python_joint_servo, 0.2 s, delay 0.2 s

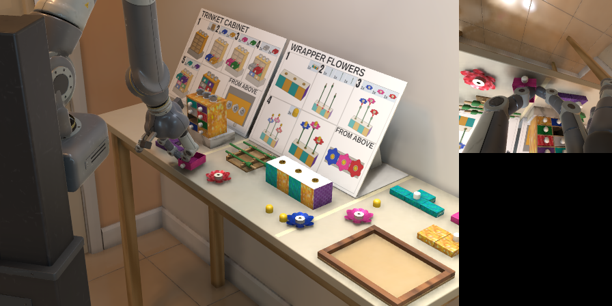R joints 18 39 1 137 11 -23 -85, 497 -134 835, 38 -13 -91, 37 93 2, 0, tips 0 -11 175, 30 121 160, 0 8 178, -30 122 159. Torso joints 813. Base. Camera -1094 -684 1680, 86 23 -45, 25 -97 -2
arm.servo_j([0.307, 0.674, 0.023, 2.386, 0.196, -0.393, -1.482])
arm.gripper.move(0.000)
arm.move_thumb(0.000, -0.011, 0.175)
arm.move_index(0.030, 0.121, 0.160)
arm.move_middle(0.000, 0.008, 0.178)
arm.move_ring(-0.030, 0.122, 0.159)
torso.move(0.813)
base.move(0.000, 0.000, 0.000)

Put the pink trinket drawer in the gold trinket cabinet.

arm.servo_j([0.024, 0.613, -0.085, 2.339, 0.443, -0.361, -1.494])
arm.move_thumb(0.000, -0.004, 0.171)
arm.move_index(0.030, 0.109, 0.169)
arm.move_middle(0.000, -0.005, 0.171)
arm.move_ring(-0.030, 0.109, 0.169)
torso.move(0.812)
